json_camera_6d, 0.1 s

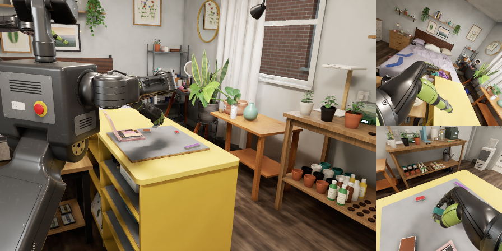R -157 -16 1530, 15 64 75, 95 13 -30, 8, tips 16 30 124, 16 62 125, 7 45 63, -10 43 56, -22 42 51. L -597 -395 1365, 53 26 81, 74 33 -59, 96, tips 15 12 123, 21 -106 124, 4 -106 125, -13 -107 122, -28 -104 102. Base. Camera 511, 4 -96 -28
{"right": {"position": [-0.157, -0.016, 1.530], "rotation": [0.286, -0.758, 0.587, 0.946, 0.126, -0.298], "gripper": 0.008, "thumb": [0.016, 0.030, 0.124], "index": [0.016, 0.062, 0.125], "middle": [0.007, 0.045, 0.063], "ring": [-0.010, 0.043, 0.056], "little": [-0.022, 0.042, 0.051]}, "left": {"position": [-0.597, -0.395, 1.365], "rotation": [0.419, -0.908, 0.017, 0.739, 0.330, -0.587], "gripper": 0.096, "thumb": [0.015, 0.012, 0.123], "index": [0.021, -0.106, 0.124], "middle": [0.004, -0.106, 0.125], "ring": [-0.013, -0.107, 0.122], "little": [-0.028, -0.104, 0.102]}, "base": [0.000, 0.000, 0.000]}

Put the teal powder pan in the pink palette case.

{"right": {"position": [-0.187, -0.024, 1.544], "rotation": [0.157, -0.775, 0.612, 0.986, 0.089, -0.141], "gripper": 0.000, "thumb": [0.016, 0.038, 0.122], "index": [0.017, 0.054, 0.123], "middle": [0.007, 0.045, 0.063], "ring": [-0.010, 0.043, 0.056], "little": [-0.021, 0.042, 0.051]}, "left": {"position": [-0.597, -0.395, 1.365], "rotation": [0.419, -0.908, 0.016, 0.739, 0.331, -0.587], "gripper": 0.096, "thumb": [0.015, 0.012, 0.123], "index": [0.021, -0.106, 0.124], "middle": [0.004, -0.106, 0.125], "ring": [-0.013, -0.107, 0.122], "little": [-0.028, -0.104, 0.102]}, "base": [0.000, 0.000, 0.000]}
